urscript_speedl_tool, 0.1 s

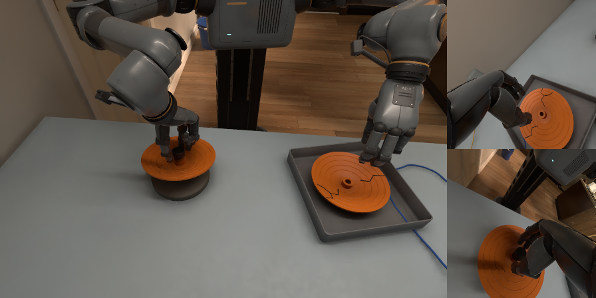R -104 438 409, -2 98 -21, 45 19 87, 41, tips 17 18 123, 26 75 125, 6 76 125, -13 40 66. L 291 380 361, 0 100 -1, 29 1 96, 40, tips 17 -18 124, 26 -75 124, 6 -75 124, -13 -41 67. Base. Camera 517, 0 73 69, 100 0 0

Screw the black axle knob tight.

speedl(in_tool([0.000, -0.001, -0.003, 0.04, -0.01, 0.08]), a=5) # right
rq_move(182) # right
set_thumb([0.000, 0.055, 0.005]) # right
set_index([-0.005, -0.056, 0.000]) # right
set_middle([0.000, -0.056, 0.000]) # right
set_ring([0.000, 0.000, 0.000]) # right
speedl(in_tool([0.000, 0.000, 0.000, 0.00, 0.00, 0.00]), a=5) # left
rq_move(148) # left
set_thumb([0.000, 0.000, 0.000]) # left
set_index([0.000, 0.000, 0.000]) # left
set_middle([0.000, 0.000, 0.000]) # left
set_ring([0.000, 0.000, 0.000]) # left
set_base([0.000, 0.000, 0.00])
